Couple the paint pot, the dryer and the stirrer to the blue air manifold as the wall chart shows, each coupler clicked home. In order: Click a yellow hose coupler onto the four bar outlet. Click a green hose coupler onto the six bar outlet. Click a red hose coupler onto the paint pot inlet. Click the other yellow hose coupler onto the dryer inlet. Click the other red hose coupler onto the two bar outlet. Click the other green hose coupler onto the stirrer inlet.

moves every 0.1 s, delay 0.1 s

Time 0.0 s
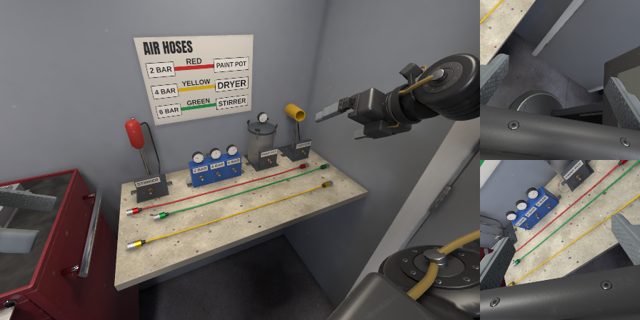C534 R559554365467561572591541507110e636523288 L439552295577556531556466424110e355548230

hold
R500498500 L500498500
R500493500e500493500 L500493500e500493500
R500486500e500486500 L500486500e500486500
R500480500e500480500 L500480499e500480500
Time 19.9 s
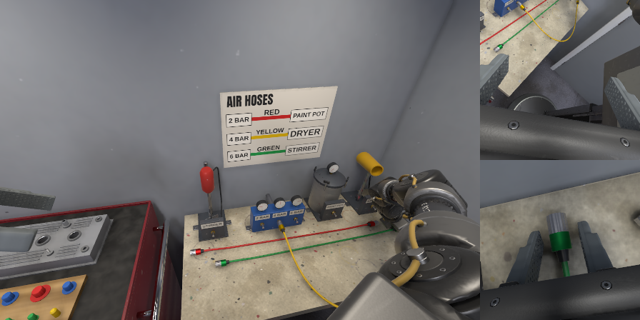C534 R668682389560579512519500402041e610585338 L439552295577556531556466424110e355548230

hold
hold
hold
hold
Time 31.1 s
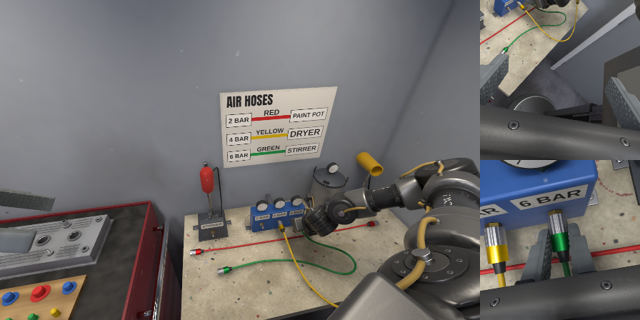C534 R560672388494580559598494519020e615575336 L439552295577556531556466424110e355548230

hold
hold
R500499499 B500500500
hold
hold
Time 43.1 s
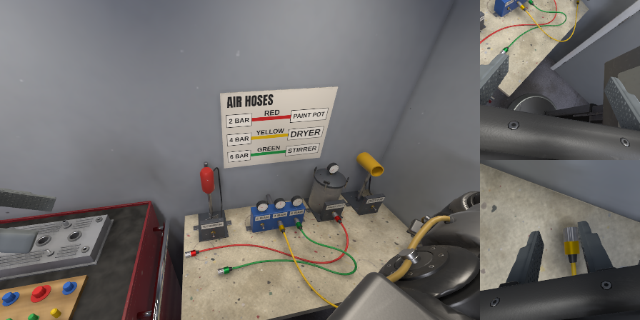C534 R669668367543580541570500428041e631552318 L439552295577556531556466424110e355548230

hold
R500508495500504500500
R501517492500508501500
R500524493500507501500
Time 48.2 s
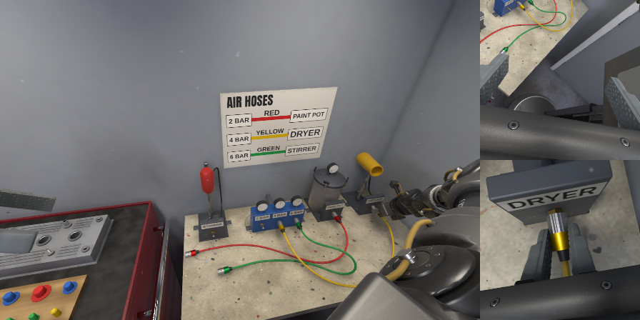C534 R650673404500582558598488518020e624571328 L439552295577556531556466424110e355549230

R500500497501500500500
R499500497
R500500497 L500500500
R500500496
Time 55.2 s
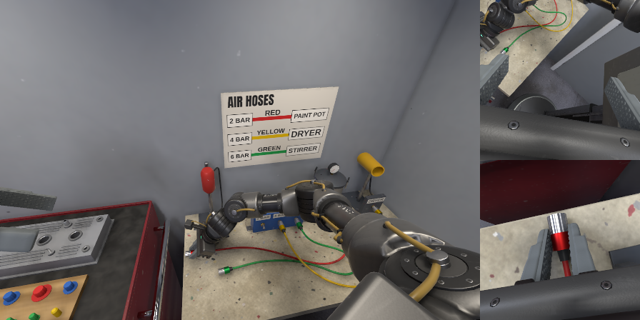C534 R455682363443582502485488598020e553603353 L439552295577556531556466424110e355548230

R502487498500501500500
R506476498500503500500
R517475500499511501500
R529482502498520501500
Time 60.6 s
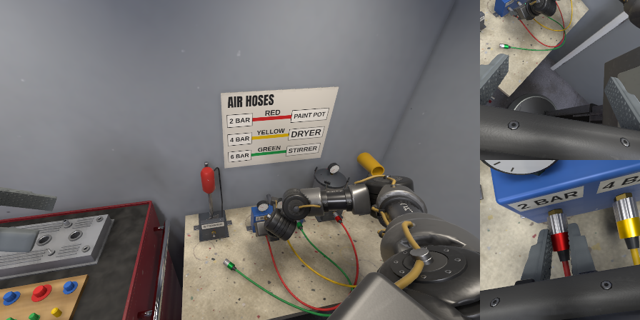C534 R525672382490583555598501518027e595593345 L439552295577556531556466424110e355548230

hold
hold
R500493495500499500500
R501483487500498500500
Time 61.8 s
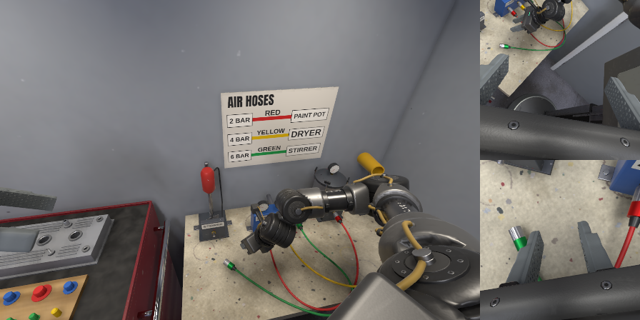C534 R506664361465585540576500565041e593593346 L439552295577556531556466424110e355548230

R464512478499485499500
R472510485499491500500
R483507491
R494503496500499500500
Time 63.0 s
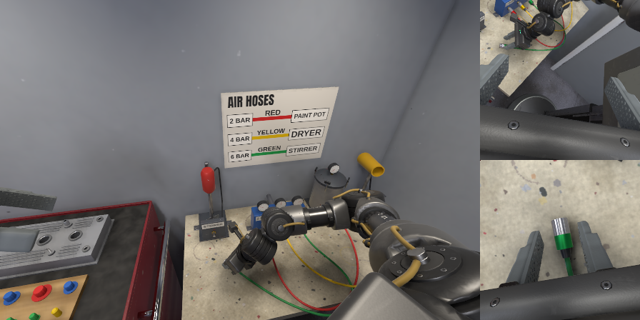C534 R491676352459586532561500579041e583605345 L439552295577556531556466424110e355548230

R500517500
R500510500
hold
hold
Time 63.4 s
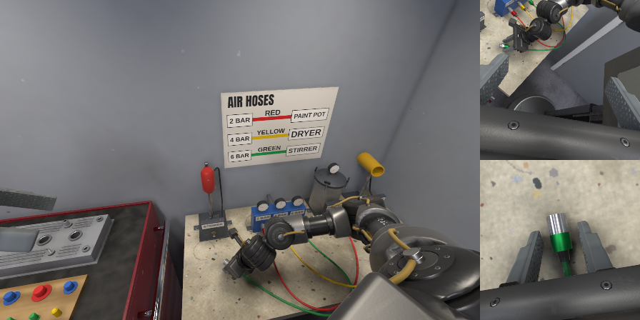C534 R491683352459585532561500579041e584609342 L439552295577556531556466424110e355548230

hold
R501500500500500500460
R500500500
hold
hold
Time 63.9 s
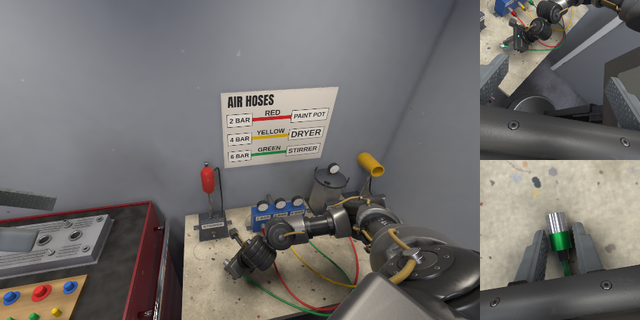C534 R491683352459585532561500579022e584609342 L439552295577556531556466424110e355548230

hold
hold
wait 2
R500488501e498492506
R498477502500503500500e495488511
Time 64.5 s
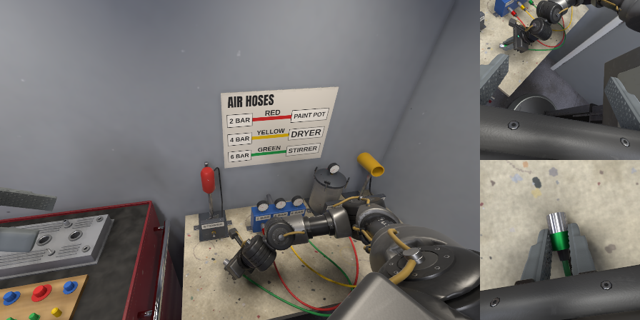C534 R491682352459585532561500579020e584609342 L439552295577556531556466424110e355548230

R494474505499510501500
R489478508498518502500
R487485512498523502500
R485489513498525502500
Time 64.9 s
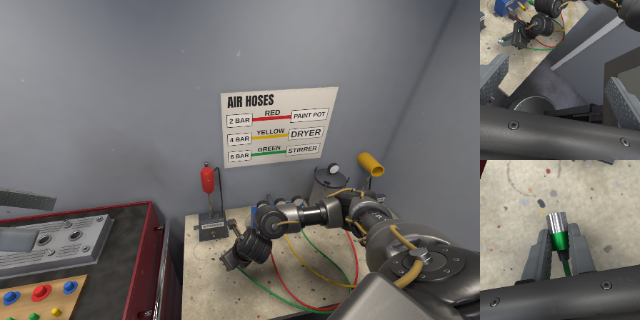C534 R488672355463585537574503567020e579606346 L439552295577556531556466424110e355548230

R485492513498525502500e450501511
R485493513498526502500e445492514
R486496514498524501500e447485514
R486500515498520501500e455483511
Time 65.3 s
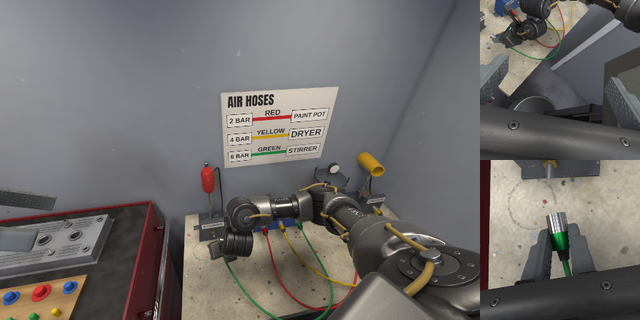C534 R483669360474585546593508536020e560605351 L439552295577556531556466424110e355548230

R487507514499515501500e468486507
R489510513500510501500e479490504
R494507508
R498502503
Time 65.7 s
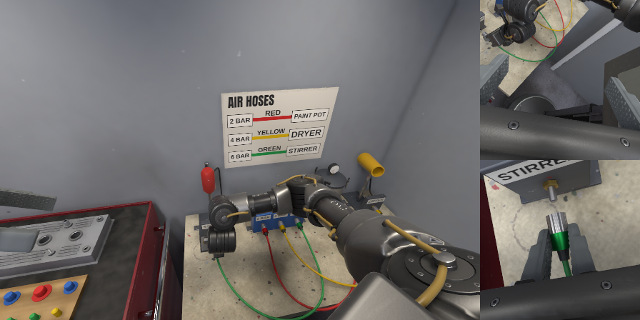C534 R478672366483585549598509518020e546600354 L439552295577556531556466424110e355548230

hold
hold
R500500503
R500500508
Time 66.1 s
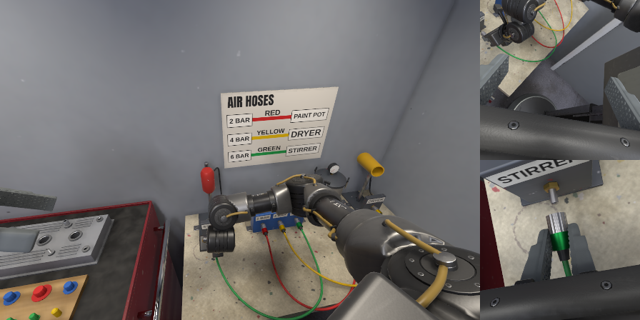C534 R477672366482585549598510518020e546600355 L439552295577556531556466424110e355548230

R499500512
R498499513
R498499514
R497499516500501500500
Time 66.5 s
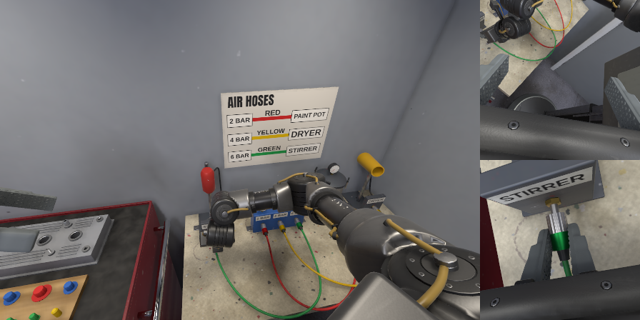C534 R477673371483586549598510518020e547599355 L439552295577556531556466424110e355548230

R497499516
R497500517
hold
hold
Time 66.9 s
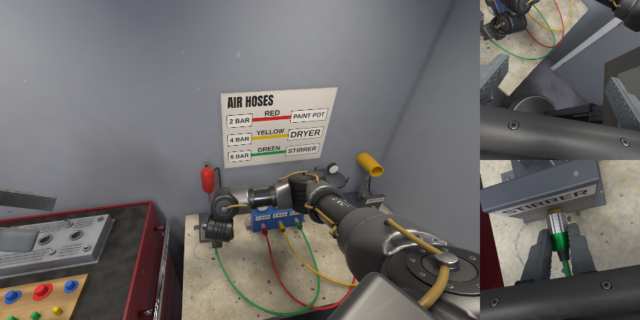C533 R476673374483587547598509518020e547598357 L439552295577556531556467424110e355549232

R499499508
R500499503
R500499499
R501499497
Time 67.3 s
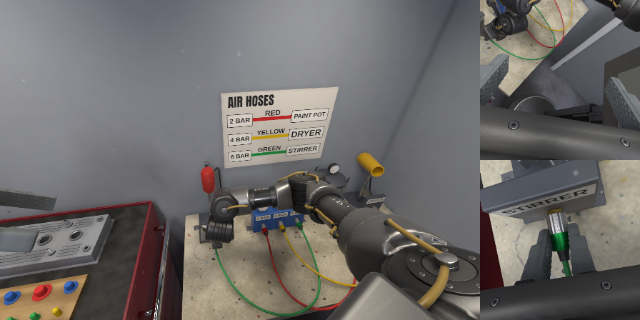C534 R477673373483586548598509517020e547598355 L439552295577556531556466424110e355548230

hold
R501499497
hold
hold
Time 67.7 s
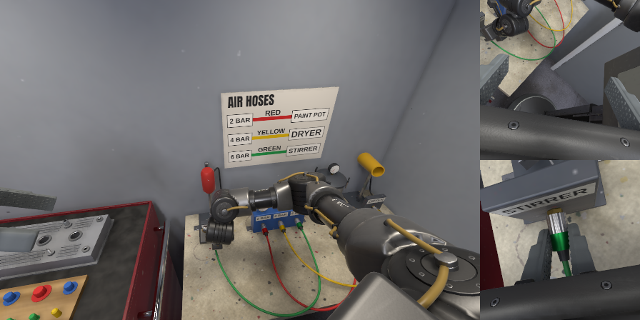C534 R477673373483585549598510517020e547598355 L439552295577556531556466424110e355548230

R500499499
hold
hold
hold
R500500500
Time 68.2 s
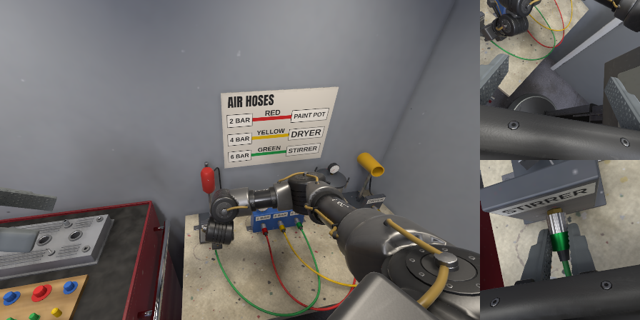C534 R476673373483585549598510517020e547598355 L439552295577556531556466424110e355548230

hold
hold
hold
R500500500500500500520
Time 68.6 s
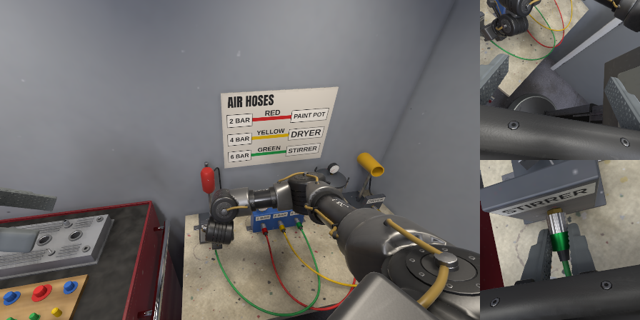C534 R476673373483585549598510517020e547598355 L439552295577556531556466424110e355548230

hold
hold
hold
hold
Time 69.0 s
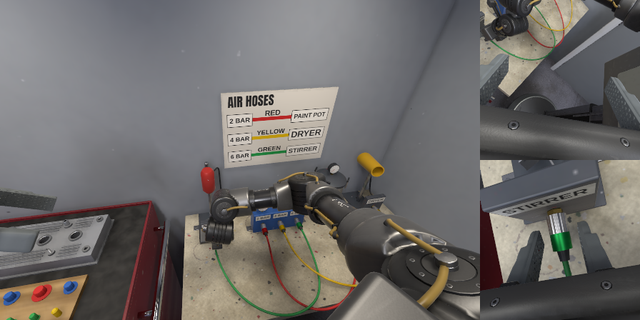C534 R476673373483585549598510517040e547598355 L439552295577556531556466424110e355548230

R501493494500499501500
R501482486499497502500
R498469477499495505500e501477510
R493460470498492508500e500462515
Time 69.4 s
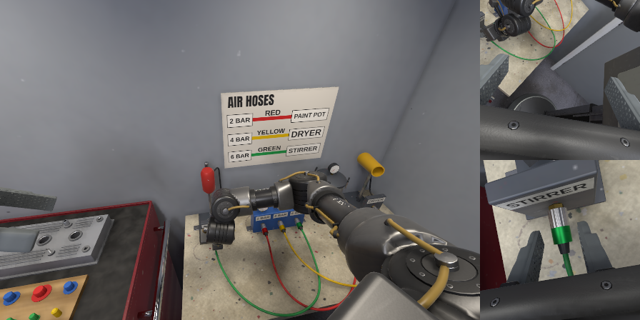C534 R477669370481585548598511519040e548597356 L439552295577556531556466424110e355548230

R488458465497491509500e495455516
R484460463496490509500e490456512
R484467468497491508500e490466508
R488476477498493506500e493475504
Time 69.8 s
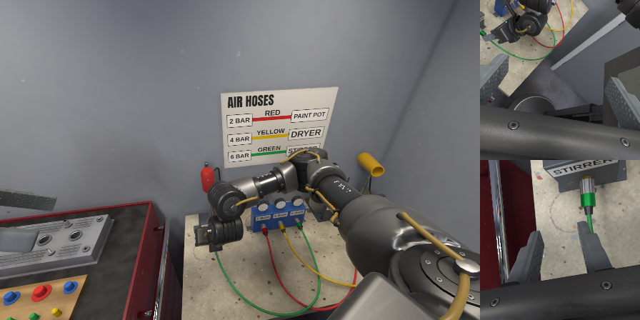C534 R472653357464583542592524530040e546581362 L439552295577556531556466424110e355548230

R492486486498496503500e494483503
R497494494
hold
hold
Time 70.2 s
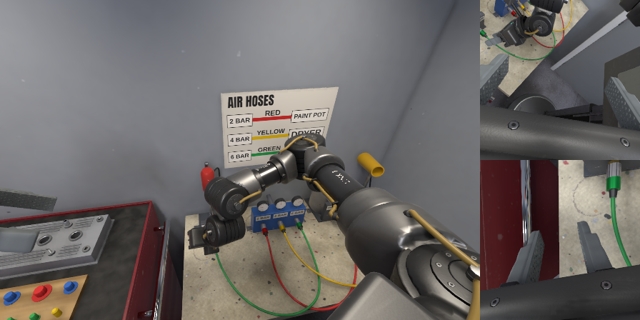C534 R468646350457582538589530536040e543573363 L439552295577556531556466424110e355548230

hold
hold
hold
hold
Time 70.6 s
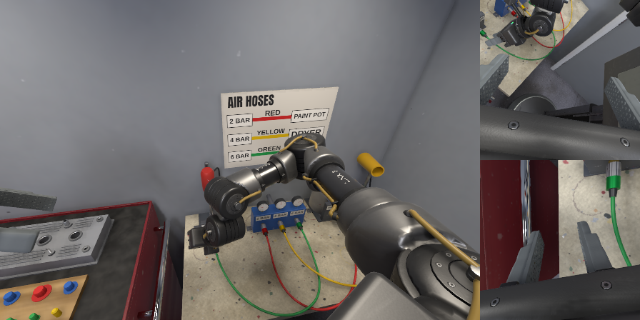C534 R468646350457582538589530536040e543573363 L439552295577556531556466424110e355548230

hold
hold
hold
hold
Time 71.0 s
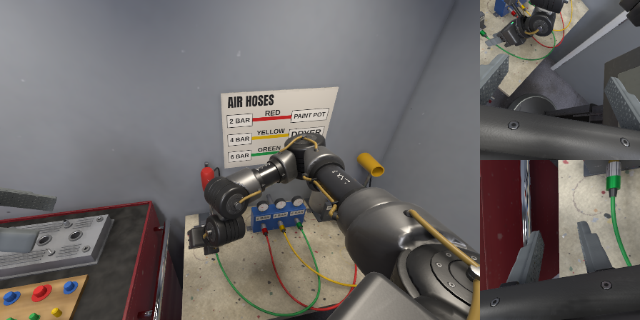C534 R468646350457582538589530535040e543573363 L439552295577556531556466424110e355548230

done
